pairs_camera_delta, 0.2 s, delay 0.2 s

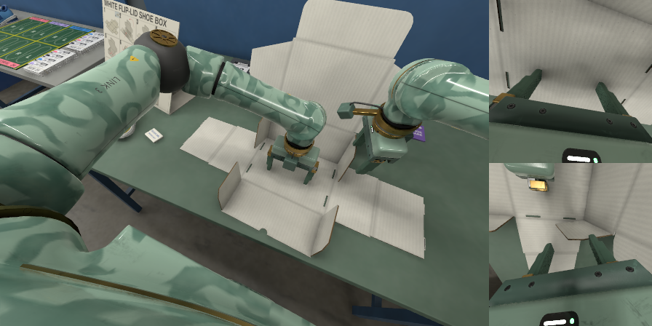R 284 -18 474, 7 44 89, 15 -89 43, 68. L 129 29 578, 0 57 82, 90 35 -25, 104. Base. Head 25 55. Camera 504, 0 -57 -82

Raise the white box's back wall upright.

R: position x=-12 y=+28 z=+1 rotation rx=-1.4 ry=-0.4 rz=+0.2 grip=-1 | L: position x=+0 y=+5 z=+9 rotation rx=-0.2 ry=+0.4 rz=-0.2 grip=+1 | base forward=+0 left=+0 turn_left=+0.0
